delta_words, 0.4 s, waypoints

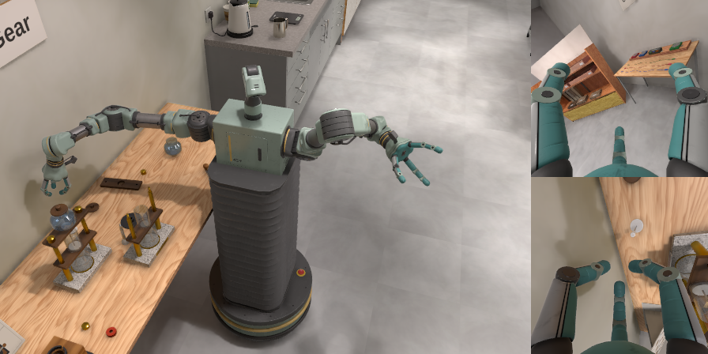R -859 1253 1354, -31 95 1, 45 16 -88, 32, tips 0 -24 147, 21 12 147, -21 12 147. L 482 955 1106, 47 7 -88, -88 0 -48, 142, tips 0 82 147, 71 -41 147, -71 -41 147. Base. Camera 1500, -1 66 75, 100 1 0

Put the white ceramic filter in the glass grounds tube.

R left 4 down 157 away 6 tipnear 3 cw 15 tipright 18 open 1t500500500i500500500m500500500 L left 2 up 1 near 1 tipaway 0 B500500500
